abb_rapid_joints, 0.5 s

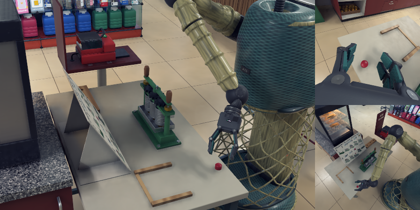R joints 120 -6 59 112 49 48 110, 622 332 76, 60 41 -69, 57 -82 0, 69. Torso joints 543. Base. Camera 1485 1158 969, -48 -71 -51, -84 54 4
MoveAbsJ [120.4,-5.8,58.7,111.8,49.0,48.1,109.7], vmax, fine, tool0;
g_MoveTo 68.7;
Set_torso [543.2];
Set_base [0.0,0.0,0.0];

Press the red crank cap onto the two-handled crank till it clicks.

MoveAbsJ [116.3,-6.9,56.5,110.4,44.2,48.9,111.9], vmax, fine, tool0;
g_MoveTo 48.3;
Set_base [0.0,0.1,0.0];
